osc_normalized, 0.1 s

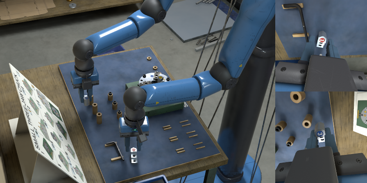R 582 -48 77, 1 0 -100, 100 -5 1, 20. L 493 230 64, 0 0 -100, -97 24 0, 30. Base. Camera 892 1208 1250, -29 -69 -66, -93 35 4

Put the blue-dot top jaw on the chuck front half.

[-0.145, -0.001, 0.058, 0.001, 0.006, -0.064, 1.00, 0.000, 0.000, 0.000, 0.000, 0.000, 0.000, 0.37, 0.000, 0.000, 0.000]
